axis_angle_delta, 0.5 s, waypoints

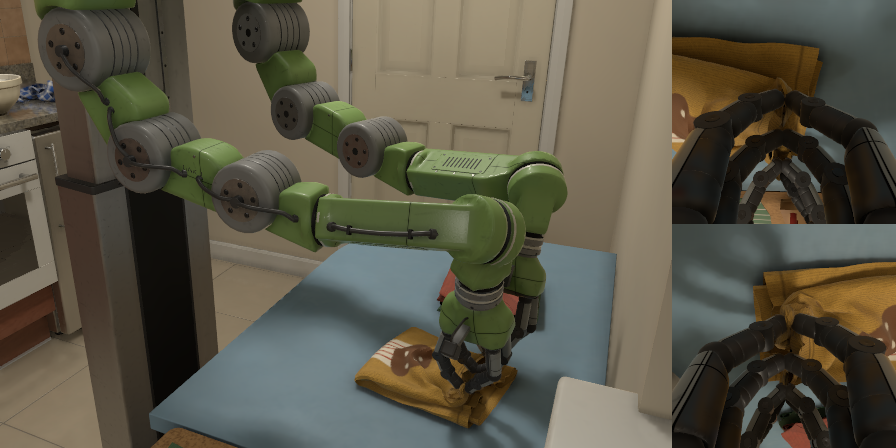R 625 -51 63, -7 24 -97, -100 0 7, 1, tips 18 -3 147, 18 14 147, -18 5 147, -18 -5 147. L 626 38 65, -7 -24 -97, 100 0 -7, 0, tips 18 8 147, 18 -8 148, -18 -6 147, -18 4 148. Base. Camera 861 -765 574, -51 78 -36, 84 55 0

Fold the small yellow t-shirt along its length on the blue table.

right position: 1.0 -0.5 -0.7; rotation: -0.19 -0.95 -0.24 1.8; gripper: 0.0; thumb: 0.0 1.4 -0.7; index: 0.0 -2.2 -0.9; middle: 0.0 -2.0 -1.0; ring: 0.0 1.9 -1.0
left position: 0.9 0.2 -0.8; rotation: -0.02 -1.00 0.07 0.5; thumb: 0.1 -2.9 -1.9; index: 0.0 4.2 -3.0; middle: 0.0 3.8 -2.8; ring: 0.0 -4.0 -3.0
base: 0.0 0.0 0.0
